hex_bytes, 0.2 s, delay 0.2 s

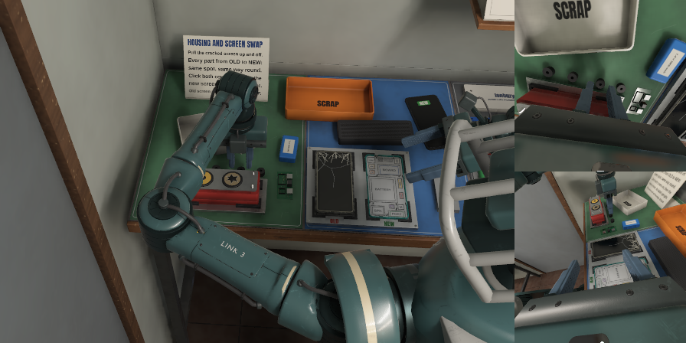R 290 863 734, -86 51 5, 6 0 100, 78. L -38 972 821, 0 100 1, 100 0 -6, 25. Base. Camera 1010, 0 77 63, 100 0 0

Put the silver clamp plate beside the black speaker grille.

8008008008008008004987CC7ED72A7FC8078E66ED800800800
